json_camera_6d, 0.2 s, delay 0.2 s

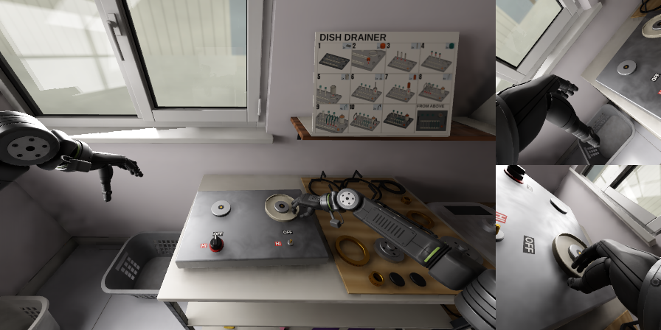R 198 189 645, -21 71 67, -78 -53 32, 17, tips 13 25 105, 20 54 105, 5 55 105, -8 34 53, -18 33 49. L -327 52 438, 0 83 56, -23 54 -81, 81, tips 13 10 103, 18 -89 104, 3 -90 105, -11 -90 102, -24 -88 86. Base. Camera 1375, 0 -83 -56
{"right": {"position": [0.198, 0.189, 0.645], "rotation": [-0.586, 0.454, -0.672, -0.783, -0.532, 0.323], "gripper": 0.017, "thumb": [0.013, 0.025, 0.105], "index": [0.020, 0.054, 0.105], "middle": [0.005, 0.055, 0.105], "ring": [-0.008, 0.034, 0.053], "little": [-0.018, 0.033, 0.049]}, "left": {"position": [-0.327, 0.052, 0.438], "rotation": [0.972, 0.129, -0.195, -0.234, 0.544, -0.806], "gripper": 0.081, "thumb": [0.013, 0.010, 0.103], "index": [0.018, -0.089, 0.104], "middle": [0.003, -0.090, 0.105], "ring": [-0.011, -0.090, 0.102], "little": [-0.024, -0.088, 0.086]}, "base": [0.000, 0.000, 0.000]}

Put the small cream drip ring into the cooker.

{"right": {"position": [0.209, 0.183, 0.636], "rotation": [-0.589, 0.451, -0.670, -0.781, -0.529, 0.331], "gripper": 0.017, "thumb": [0.012, 0.024, 0.105], "index": [0.019, 0.054, 0.106], "middle": [0.006, 0.055, 0.105], "ring": [-0.008, 0.034, 0.055], "little": [-0.017, 0.033, 0.049]}, "left": {"position": [-0.327, 0.052, 0.438], "rotation": [0.972, 0.129, -0.195, -0.234, 0.544, -0.806], "gripper": 0.081, "thumb": [0.013, 0.010, 0.103], "index": [0.018, -0.089, 0.104], "middle": [0.003, -0.090, 0.105], "ring": [-0.011, -0.090, 0.102], "little": [-0.024, -0.088, 0.086]}, "base": [0.000, 0.000, 0.000]}
